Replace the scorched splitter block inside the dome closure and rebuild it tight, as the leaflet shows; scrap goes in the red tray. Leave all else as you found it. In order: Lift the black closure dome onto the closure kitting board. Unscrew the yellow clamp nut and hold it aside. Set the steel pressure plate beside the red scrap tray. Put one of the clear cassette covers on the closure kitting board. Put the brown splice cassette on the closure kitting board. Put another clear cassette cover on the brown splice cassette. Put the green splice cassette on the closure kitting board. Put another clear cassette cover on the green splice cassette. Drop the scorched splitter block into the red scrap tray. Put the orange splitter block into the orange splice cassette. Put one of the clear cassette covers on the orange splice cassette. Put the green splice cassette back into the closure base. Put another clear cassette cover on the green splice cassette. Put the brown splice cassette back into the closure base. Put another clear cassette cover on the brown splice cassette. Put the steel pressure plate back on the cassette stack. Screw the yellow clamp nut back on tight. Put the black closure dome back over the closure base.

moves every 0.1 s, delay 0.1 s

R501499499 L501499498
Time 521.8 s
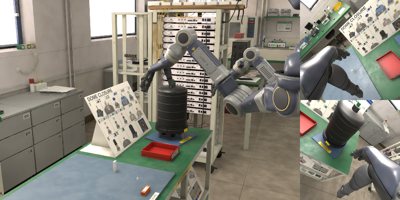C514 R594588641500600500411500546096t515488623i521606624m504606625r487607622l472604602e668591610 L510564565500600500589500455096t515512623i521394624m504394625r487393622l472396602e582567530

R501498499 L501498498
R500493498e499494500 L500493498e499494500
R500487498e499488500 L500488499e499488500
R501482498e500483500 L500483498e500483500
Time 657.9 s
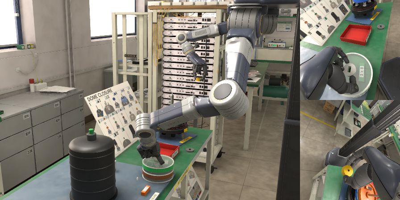C514 R570576691500600500571500429024t514525624i523564625m506564626r490543556l478542551e619504695 L510631542537593510532497405026t517482607i517427608m506456566r490458559l479459554e558553477

Lm500500506
L500497499i499497500m500500505r500500502l500502503
L500491499m500500503l500501503
L501482501i499500500m500500502r500500502l500500502
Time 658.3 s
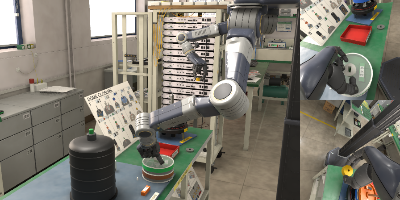C514 R570576691500600500571500429024t514525624i523564625m506564626r490543556l478542551e619504695 L509629542536593509532497405029t516483607i516422607m506456573r490458562l478461558e558552476

L503471504501500501500i500502500r500500502e501489489
L505469514501504504500m500500501
L509476529502509509500r500500502
L512483540502512512500
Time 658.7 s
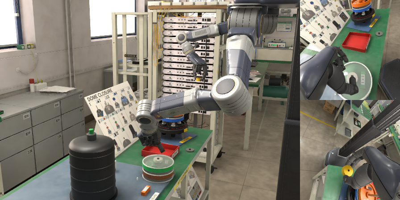C514 R570576691500600500571500429024t514525624i523564625m506564626r490543556l478542551e619504695 L511617549530595509526501403028t516483607i516424608m506456574r490459564l478461559e558549473

L513487544502513513500r500501501
Rt503517496 L514489544503513513500r500501501e487503509
L514489543503513513500
L513489543503513513500
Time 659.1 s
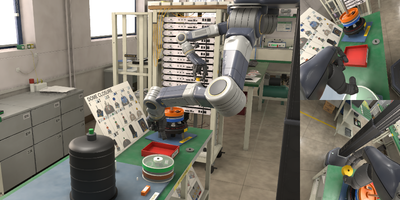C514 R570576691500600500571500429024t515525624i523564625m506564626r490543556l478542551e619504695 L516612568513599508505507400028t516483607i516424608m506456574r490460565l478461559e553550477

L513490543503513513500
L513490543503513513500
L514489543503513513500
L514489544503513513500
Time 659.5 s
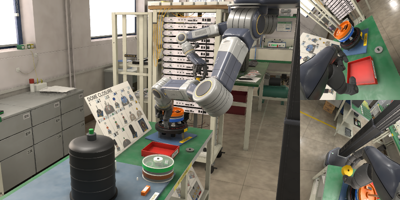C514 R570576691500600500571500429024t515525624i523564625m506564626r490543556l478542551e619504695 L521608588495599511483510402028t516483607i516424608m506456574r490460565l478461559e545553486

L513489543503513514500
L513490541503512513500e479502528
L512491537503511511500
L509493526502508508500
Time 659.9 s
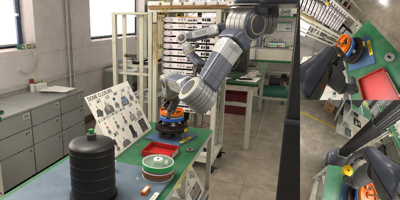C514 R570576691500600500571500429024t515525624i523564625m506564626r490543556l478542551e619504695 L526603607479596517463509408028t516483607i516424608m506456574r490460565l478461559e536554498

L504496511501504504500
hold
hold
L501500498
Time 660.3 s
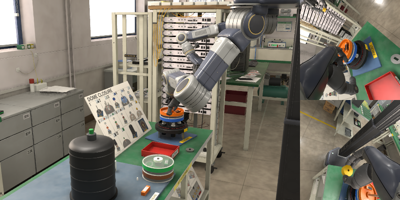C514 R570576691500600500571500429024t515525624i523564625m506564626r490543556l478542551e620504695 L527603610476595519459508409028t516483607i516424608m506456574r490460565l478461559e535554501

Lt500500501i500499502
Lt501504508i499493510
Lt501514515i498482516
Lt501523515i499478513
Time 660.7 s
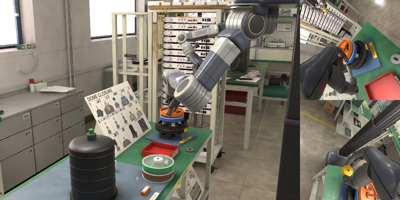C514 R570576691500600500571500429024t515525624i523564625m506564626r490543556l478542551e619504695 L527603610476595519459508409038t517488616i515414619m506456574r490460565l478461559e535554501

Lt499524507i501484505
Li501490500
Lt498506499
hold
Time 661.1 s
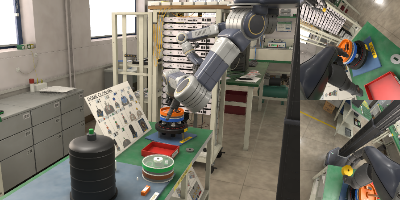C514 R570576691500600500571500429024t515525624i523564625m506564626r490543556l478542551e619504695 L527603610476595519459508409072t516512623i515395624m506456574r490460565l478461559e535554501

hold
L504499509501504505500t500495501i500511502
L509499520502508509500t500487501i500518502
L512499526502511511500t500485501i500515501
L512499530503512512500t500488500i500511500
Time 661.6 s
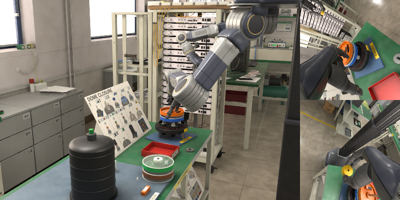C514 R570576691500600500571500429024t515525624i523564625m506564626r490543556l478542551e619504695 L529603616470593523451505413055t515502625i515409626m506456574r490460565l478461559e532555507

Rt501517496 L513499534503511511500t500488500i500504500
L514499535502508508500t500495500i500504500
L513498536501504504500t500495500i500504500
L512500535t500499500i500501500
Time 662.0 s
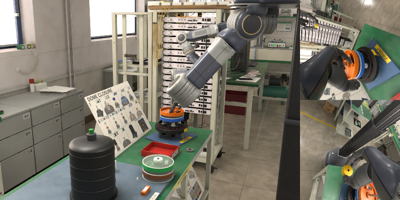C514 R570576691500600500571500429024t515525624i523564625m506564626r490543556l478542551e619504695 L534602632461587530439500421039t515490625i515416626m506456574r490460565l478461559e529555523

L509507527t500494500i500505500m500500499r500500499
L504514517t499500500i500501500m500501500r500500501
L500515508t500495500i500506500m500500499r499500500
L500512502501500501500t500501500i500499500m500500501r500500501
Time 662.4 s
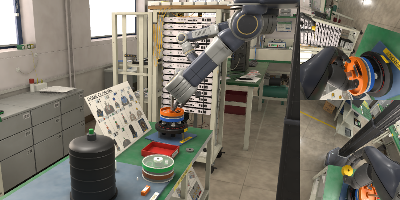C514 R570576692500600500571500429024t515525624i523564625m506564626r490543556l478542551e620504695 L537606644461587530439500421034t515487625i515420626m506457574r490460566l478461559e530555532

L500506499
L500502498t500501500
hold
hold
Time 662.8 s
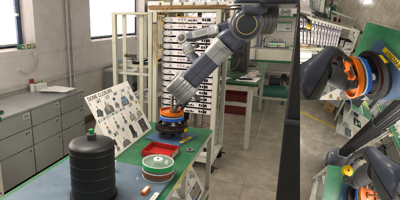C514 R570576691500600500571500429024t515525624i523564625m506564626r490543556l478542551e620504695 L537609644460586531439500421034t515487625i515419626m506457575r490460566l478461559e530556532

Lt500496500i500504500
Lt500495500i500505500
Lt500495500i500505500
Lt500497500
Lt500490498i501511498m500500498r500500498l501500499
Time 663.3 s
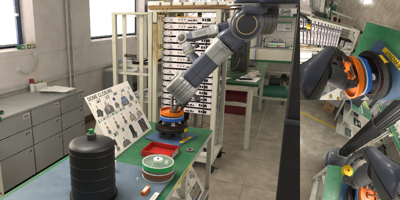C514 R570576691500600500571500429024t515525624i523564625m506564626r490543556l478542551e620504695 L537609644460586531439500421030t515484625i515422626m506457575r490460566l478461559e530556532

Lt501482497i502518497m500500497r500500497l501500497
L501499499t501480496i502520496m500500497
L501494499t501479496i502521496m500500497r500500497l501500497
L501489498m500500497r500500497
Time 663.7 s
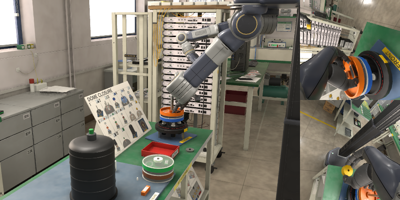C514 R570576691500600500571500429024t515525624i523564625m506564626r490543556l478542551e620504695 L537609644460586531439500421028t515483624i515424625m506456571r491460563l479461556e530555533

L502481492m500500497l500500498
L501476483t502479496m500500497r499500497l500500498e494495486
L496483468e496497471
L490495454m500500497r500499497l500499498e502500456
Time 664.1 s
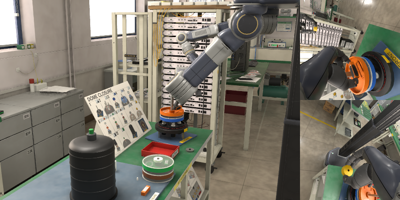C514 R570576692500600500571500429024t515525624i523564625m506564626r490543556l478542551e620504695 L537600639460586531438500421028t515483624i515424625m506456568r490460560l479461554e529554525

L486504450500499499500
L484509453500497499500m500500497r500499498
L486513462499491500500m500499498r500499499l500499499
L488516472499484500500
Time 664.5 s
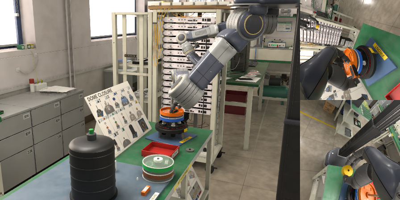C514 R570576691500600500571500429024t515525624i523564625m506564626r490543556l478542551e620504695 L530603619459586530442500419028t515483624i515424625m506456564r490459557l479460552e535556505

L488519479499481500500
L487520481499481500500m500499499r499499499l500499499
L486521481500481500500
L486522481500482500500
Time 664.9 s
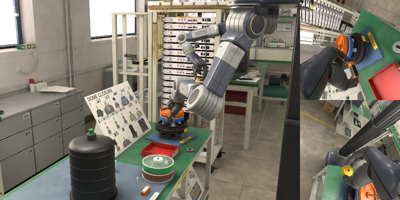C514 R571576691500600500571500429024t515525624i523564625m506564626r490543556l478542551e619504695 L524611609453587517467500406029t515483624i515424625m506455563r490458556l478458551e551564500

L485523481500482500500
L486523481500481501500
L488524483499481501500
L490525487499482500500
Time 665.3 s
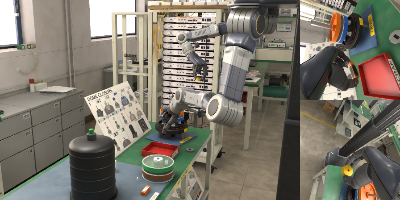C514 R570576691500600500571500429024t515525624i523564625m506564626r490543556l478542551e619504695 L517622601450586503495500400029t515483624i515424625m506455563r490458556l478458551e566570501

L493526492500482500500
L496524495500484500500
L499513498500490501500
hold
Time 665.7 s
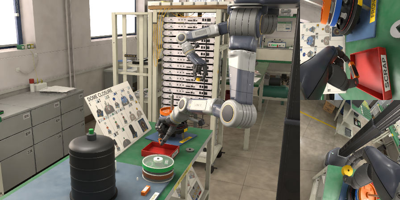C514 R570576691500600500571500429024t515525624i523564625m506564626r490543556l478542551e619504695 L514633597451587490520500402029t515483624i515424625m506455563r490458556l478458551e575573508

L501500498500500500500
hold
hold
hold
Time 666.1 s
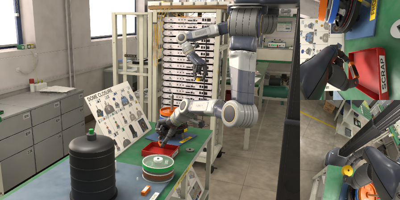C514 R570576691500600500571500429024t515525624i523564625m506564626r490543556l478542551e619504695 L514633597451587489521500402029t515483624i515424625m506455563r490458556l478458551e575573507

hold
L500507499500500498500
L499515499500499496500
L500518499500499495500
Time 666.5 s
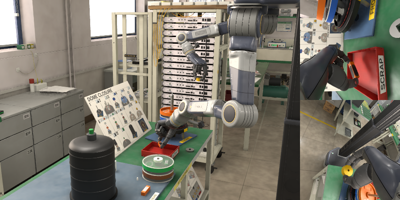C514 R570576691500600500571500429024t515525624i523564625m506564626r490543556l478542551e619504695 L514636597454588489522499402029t515483624i515424625m506455563r490458556l478458551e576573509

L501517499501500496500
L500513499501500497500
L500509499
L501504498500500499500
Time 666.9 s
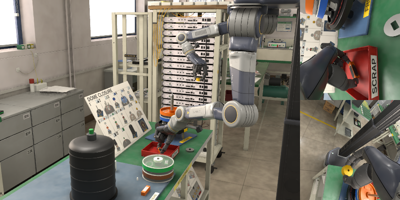C514 R570576691500600500571500429024t515525624i523564625m506564626r490543556l478542551e619504695 L514643597458590489522498402029t515483624i515424625m506455563r490458556l478458551e578574513

L501501498
Lt501479496r500499500
hold
Lt500484497i502516497
